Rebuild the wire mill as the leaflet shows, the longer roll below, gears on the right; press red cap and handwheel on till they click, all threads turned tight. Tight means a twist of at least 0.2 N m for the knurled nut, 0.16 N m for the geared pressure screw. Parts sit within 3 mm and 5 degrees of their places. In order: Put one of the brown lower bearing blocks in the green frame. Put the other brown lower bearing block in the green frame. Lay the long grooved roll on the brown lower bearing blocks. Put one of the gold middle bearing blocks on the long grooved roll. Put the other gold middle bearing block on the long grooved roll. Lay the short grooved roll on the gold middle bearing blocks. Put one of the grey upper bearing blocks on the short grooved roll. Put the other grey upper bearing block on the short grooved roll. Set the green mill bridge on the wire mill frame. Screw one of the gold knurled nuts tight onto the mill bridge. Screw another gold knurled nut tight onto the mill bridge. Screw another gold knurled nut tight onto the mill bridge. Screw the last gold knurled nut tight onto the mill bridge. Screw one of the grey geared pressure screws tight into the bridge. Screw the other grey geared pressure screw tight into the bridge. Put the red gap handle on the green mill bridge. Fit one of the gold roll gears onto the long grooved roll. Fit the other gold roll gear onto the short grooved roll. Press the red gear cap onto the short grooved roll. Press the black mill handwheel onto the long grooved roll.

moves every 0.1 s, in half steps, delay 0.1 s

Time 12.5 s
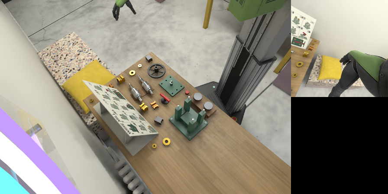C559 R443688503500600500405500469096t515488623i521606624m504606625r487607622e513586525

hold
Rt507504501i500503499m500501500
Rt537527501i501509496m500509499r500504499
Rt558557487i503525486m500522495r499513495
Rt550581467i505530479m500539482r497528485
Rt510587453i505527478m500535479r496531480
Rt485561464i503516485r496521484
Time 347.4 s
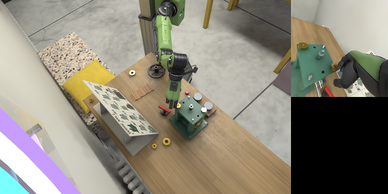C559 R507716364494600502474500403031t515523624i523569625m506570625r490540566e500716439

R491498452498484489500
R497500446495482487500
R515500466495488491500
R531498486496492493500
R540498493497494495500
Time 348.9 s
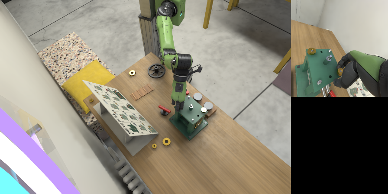C559 R513716362496600501478500402037t515524624i525574626m507577627r490540566e504716439

R464498493503502501500i498493499m499491498
R473498458499488491500i498490499m500499500
R490500448497484488500i499495499m500502500
R518502467497488490500i500499500m500503501
R534498487497492495500i500502500
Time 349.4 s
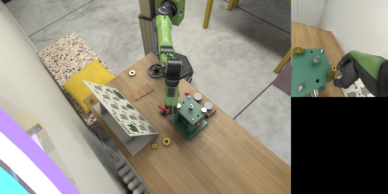C559 R507717355501600501483501401030t515523624i523568625m506569625r490540566e501711438

R541496495497494495500
R543498494497496495500t506501500
R546500492497496495500t511505500
R544500509500500500500t513511500
R529502541503510510500t508512499
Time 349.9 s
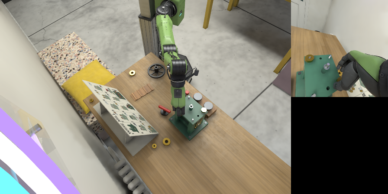C559 R518716355505600499488500401034t516522624i523570625m506570625r490540566e507709439

R503500554503514512500t500503500
R480500537502512511500t497499500
R465500516503510505500
R455502510505508504500
R451500512503508505500m498492498
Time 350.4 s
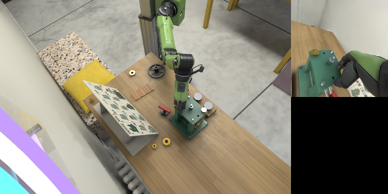C559 R516717362497600500479500402036t516524624i523570625m508579627r490540566e505716439

R457498513501510506500m498489497
R464496493500502500500i498493499m499492497
R473496458499488491500i498490499m500499500
R490500448497484488500i500496500m501502501
R516502468497488490500i501500500
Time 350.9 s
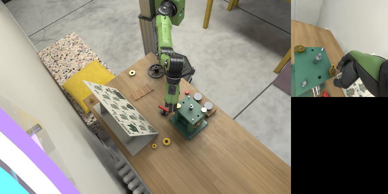C559 R506716357499600501481501402030t515524624i523569625m506568624r490540566e501713438

R534500487497492495500
R541498495497494495500i500501500
R544500493497496495500
R547500493497496495500t510504500
R544500509500500500500t513510500
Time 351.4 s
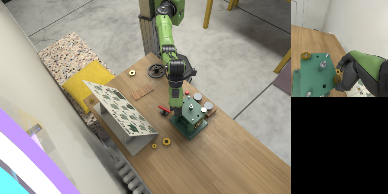C559 R514716354504600499487500401042t507514624i524570625m507570625r490540566e504709439

R530502540502510508500t509512499
R503502554503514512500t501503500
R478500538503512510500t498500500
R465500516503510505500t497498500
R457502509503508505500m498496499
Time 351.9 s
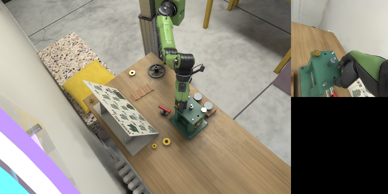C559 R518716362498600500480499402034t517525624i524570625m508576626r490540566e506716439

R450500510503508505500t499499500m498492498
R454498513503510505500m498489497
R462496494503502501500m499491498
R474496459499490491500i498491499m500499500
R491500449497484488500m500502501
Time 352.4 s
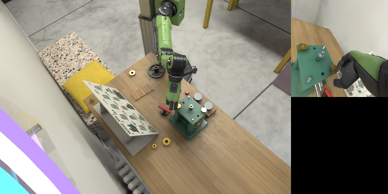C559 R507716361496600502477501403031t516523624i524571625m506567624r490540566e501716439

R518502467497488490500i500499500
R536500486497492495500i500501500
R540498493497494495500
R543498494497494495500i500501500
R546500492497496495500t509506500
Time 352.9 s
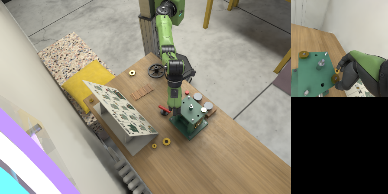C559 R512716354504600500486500401039t507516624i523570625m506570625r490540566e504709439

R542502508498502501500t511511500
R527502542502510508500t507511499
R504500555504514511500t500502500
R480498537503512510500t498499500
R473500513t497498500
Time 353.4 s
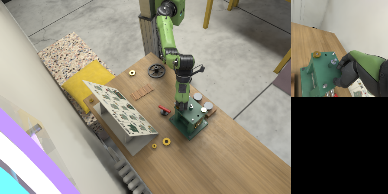C559 R519716361499600500481500402031t517525624i523570625m507572626r490540566e507715439

R477502504502504503500
Rm498493498
Rm498490498
Rm498488498
R497500506m499486497
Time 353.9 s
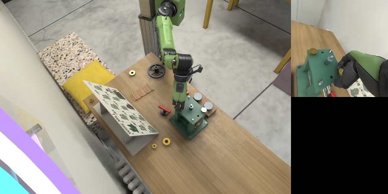C559 R515717361497600500480499402036t515524624i523570625m507578626r490540566e504716439

R484500509503504501500m499485497
R472500512504506502500m499483496
R463500512503508505500m499483496
R459498510503508505500m499484496
R467496482501498497500i498491499m500494498
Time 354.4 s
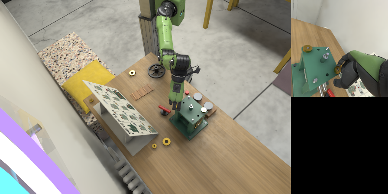C559 R510717362494600501476500403032t515524624i525578626m506564623r490540566e502716439

R477498449497486488500i499491499m501506502
R502502452497484488500i500498500m501509503
R525502476498490492500i500501500m501508502
R537498492497494495500
R541498495497494495500
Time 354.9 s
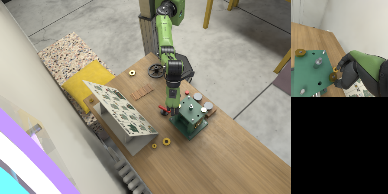C559 R509717355502600500484501401032t510523624i523569625m507569625r490540566e502710438

R544500493497494495500t508501501i500501500
R551500496497496495500t514503501
R551498524499504503500t519505502
R543500554502514511500t524511501
R508506549504514514500t509507499
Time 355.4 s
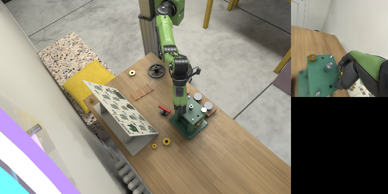C559 R519716357503600499486500401034t516521625i523570625m507570625r490540566e507710439

R469502527502510508500t498501500
R453500511503510505500t495498500
R452500509503510505500t495498500
R447500512503510505500m497492498
R449498509502510503500m497489498
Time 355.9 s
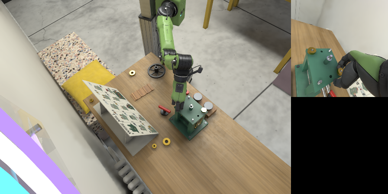C559 R513717362495600501478500403038t516523624i525574626m508578627r490540566e504716439

R459496482501498497500i498493499m498492498
R481498451498486489500i499494499m499499500
R508504454497484488500i500499500m500502500
R529502478498490492500m501503501
R536498507497498499500
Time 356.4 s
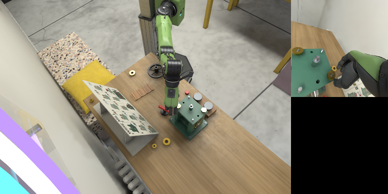C559 R507717355501600501483501401032t515523624i524570625m506569625r490540566e501711438

R535498524499502505500
R526500522500492512500t504502500
R516502512503478517500
R506500506502472520500
R502500503500474521500
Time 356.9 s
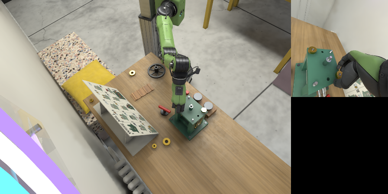C559 R514717359490599500496500400032t515523624i524570625m506570625r490540566e505713439

R499500503501484513500
hold
R500500500500498500500
R500500500
R500500500500500500500
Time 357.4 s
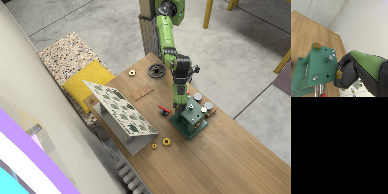C559 R513717359484599499504500400032t515523624i524570625m506570625r490540566e505714439

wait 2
Rt500504500i500496500m500495500
hold
Ri500496500m500495500
Rt500503500i500496500m500495500
Rt500503500i500496500m500499500
Rt500503500i500495500m500500499
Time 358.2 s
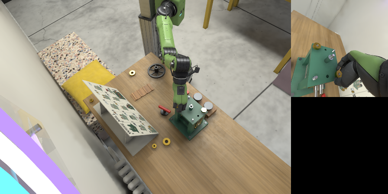C559 R513717359484599499503500400022t516528624i524565625m507565626r490540566e505714439

Rt499503500i500495500m500501499
Rt499504500i500499500
Rt500504499i499497499m500497499
Rt502515495i498492497m499491497r500500498
Rt503525490i498486495m499486495r500500497
Rt503528488i498484494m499486494
R501500502501504497500t503528488m500486494r500500497
R499500503500512493500r500500497
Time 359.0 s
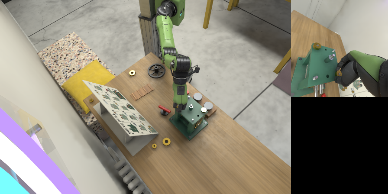C559 R513717359484599500502500400015t515532624i524561625m506565625r490540562e505714439

R498500501500518488500m499485494
R498500501499522487500r500501497
R498500501499522487500
R497500502499522487500
R497500502499522487500t506527489r500501498
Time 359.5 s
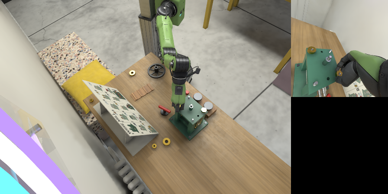C559 R513717359495600500486500401015t513533623i524560625m505566625r490541558e504714439

R498500501497522488500
R498500501496522489500
R498500501496522489500t509527489r500501499
R497500502497522490500
R497500502497520490500
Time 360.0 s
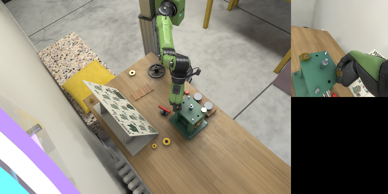C559 R513717359506600497467500406014t511533623i525559625m505565625r490543556e503715439

R497500502496522489500
R497500502496522489500t512527489m500483493
R497500502496522489500
R497500502494522490500
R497500502495518491500
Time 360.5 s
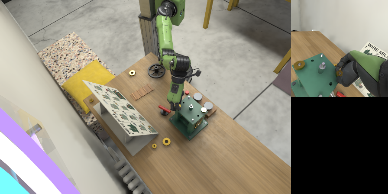C559 R513717359514599492450500414014t510533623i525559625m505566625r490543556e502717439

Rt515527488i496486494
R498500501499504498500
hold
Rt517527488
Rt510516495i497492497m500490496
Rt501502500i500499500m500499500
Rt500499500i500501500m500501500
Rt500497500i500503500m500502500
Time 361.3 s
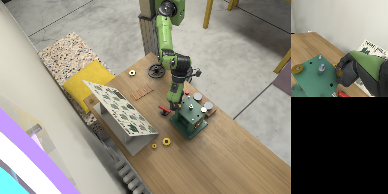C559 R513717359516598489445500417016t508532623i526560625m505567625r490543556e501718439

Rt501497500i500504500m500503500
R498500501t502492500i500509500m500507500r500499502
Rt504492501i500510500r500499505
R503500501t504494501i498508500m501502500r500497506
Rt504497501i498503500m501498500r500498506
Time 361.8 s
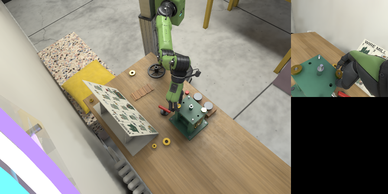C559 R513717359516598489444500417034t511524624i526571625m505574625r490542559e501718439

Rm501498500r500499505
R501500502502492503500t502499500
R503500501507474512500
R504500500510462517500r500500501
R503500498509458520500
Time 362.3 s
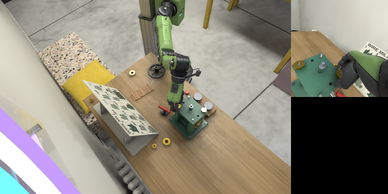C559 R513717359512599494455500411036t515522624i524572625m506572625r490540565e502717439

R503498498506458522500
R503498501505458525500
R503500501505458525500
R503500501503458526500
R505500501501466522500
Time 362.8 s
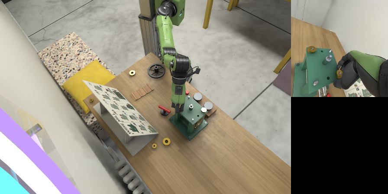C559 R513717359491600501492500400036t515522624i524572625m506572625r490540566e504714439

R503502501501482513500
hold
R500502500
R500502500500502500500i500499501
hold
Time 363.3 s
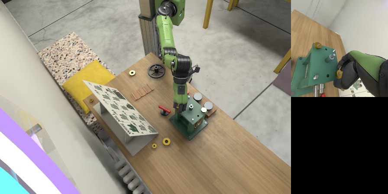C559 R513717359482598499504500400036t515522624i524572625m506572625r490540566e505714439

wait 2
Rt500503500i500494499m500497500
Rt500504500i500493499m500495500
Rt500504500m500495500
Rt500504500i500495500m500495500
Rt500503500i500496500m500495500
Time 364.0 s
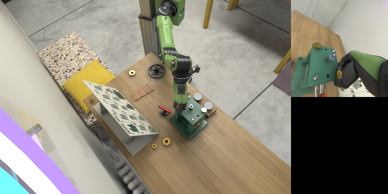C559 R513717359482598499504499400027t515525624i524566625m506568625r490540566e505714439

Rt500503500i500496500m499500500
Rt500503500i500495500m500501499
Rt500504500i500497500
Rt500504500i500500499
Rt500504500i500500499
Rt500502499i499496499m500499500
Rt501513496i498490498m500493498r500500498
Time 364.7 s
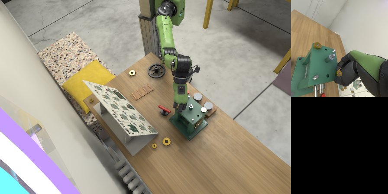C559 R513717359482598499504499400019t515532624i524564625m506568625r490540566e505714439

Rt502524491i498484496m499488496r500500497
Rt503528488i498483494m499486494
R500502500502502499500t503528488i498483494r500500497
R498502501500510493500m500487495r500500497
R497502499501518486500
R497500499500522484500r500500497
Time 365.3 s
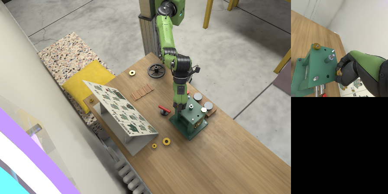C559 R513717359486599499499499400015t515533624i525561625m506566624r490540561e505714439

R496500500500522484500
R496502500499524487500t503522491i497489496m499489496r500501497
R496500500499524487500t504521492m499490496
R496500500497524488500t506524491i496488496m499488496r500501498
R496500500497524488500t507527489i496487495m499485494r500501499
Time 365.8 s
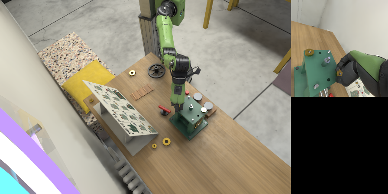C559 R514717359500600500479500402015t512533623i525560625m507567625r490541557e504714439

R496500500497524488500t508528488i497486495r500501499
R494502501497524488500t509528488r500502499
R494502501496524489500t511528488m498484494
R494500501496524489500
R494500501498516492500
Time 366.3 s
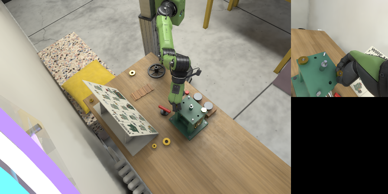C559 R514717359511599495458500409014t510534623i525559625m507567625r490543556e503716439

Rt513528488
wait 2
Rt508516495i498493497m500491497
Rt501502500i500499500m500499500
Rt500499500i500501500m500501500
Rt500498500i500503500m500502500
Rt501497500i499504500m500504500
R498500501t502492500i499510500m500507500r500499502
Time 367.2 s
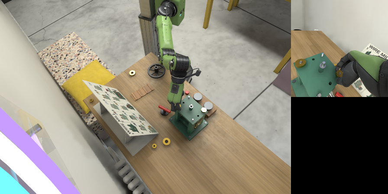C559 R513717359512599494455500411021t510531624i526563626m506570625r490544556e502716439

Rt504490500i499512499r500498506
R503500501t504493500i499509499m500501500r500497506
Rt503497501i499503500m500497501r500498506
Ri499499501r500499505
Rm500498500
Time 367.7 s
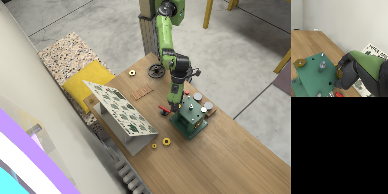C559 R513717359512599494455500411037t514522624i524574625m506573626r490540563e502716439

hold
Rr500500501
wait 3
R498500501
R497498499
hold
R498500501
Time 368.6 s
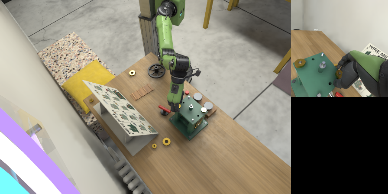C559 R513717359512599494455500411035t514522625i524572626m506571625r490540566e502716439

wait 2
R500498500
R500490500e500492500
R500476500e500476500
R501458502e500462500
R501448502e500454500
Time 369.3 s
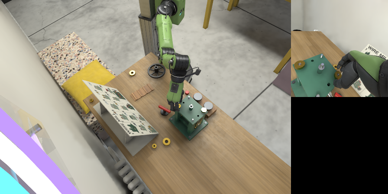C559 R513714359512599494455500411035t514522625i524572626m506571625r490540566e502714439

R500444500e500452500
R502448499e500454500
R502456499e500456500
R502468499e500462500
hold
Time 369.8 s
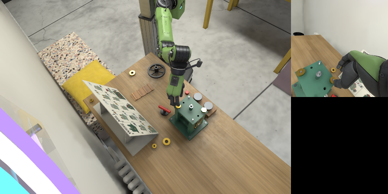C559 R513700359512599494455500411035t514522625i524572626m506571625r490540566e502701439

hold
hold
hold
hold
R474496503503504501500t501498500i500502500m500503500
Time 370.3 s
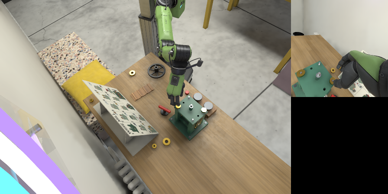C559 R513700359512599494455500411035t514522625i524572626m506571625r490540566e502699439

R446496506505508504500
R415492512507512505500
R394488517510514506500t500499500
R384484523512516505500
R384484528511516503500
